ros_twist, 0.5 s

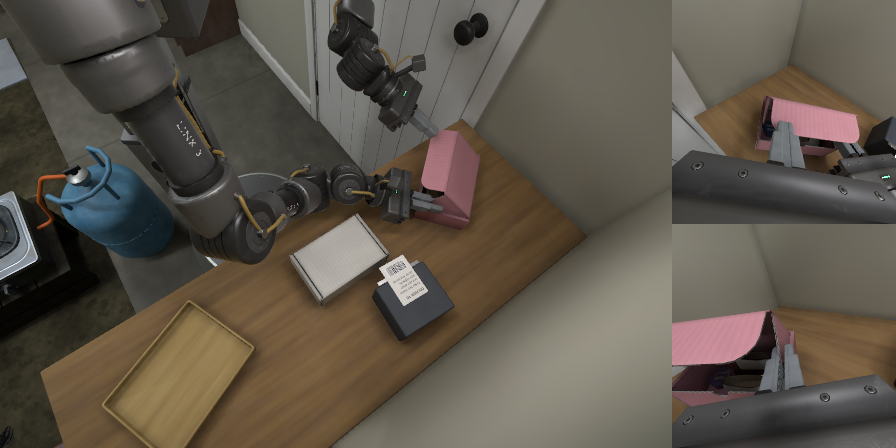R 550 -230 80, 96 -7 -26, -9 -99 -5, 4. L 531 -86 158, 79 -29 -54, -35 -94 0, 0. Base. Camera 329 -600 767, 0 42 -91, 100 4 2

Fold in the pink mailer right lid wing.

right_twist: {linear: {x: 0.000, y: 0.000, z: 0.000}, angular: {x: 0.00, y: 0.00, z: 0.00}}
right_gripper: {position: 0.000}
left_twist: {linear: {x: -0.028, y: 0.010, z: 0.019}, angular: {x: 0.00, y: 0.00, z: 0.00}}
left_gripper: {position: 0.000}
cmd_vel: {linear: {x: 0.000, y: 0.000}, angular: {z: 0.000}}
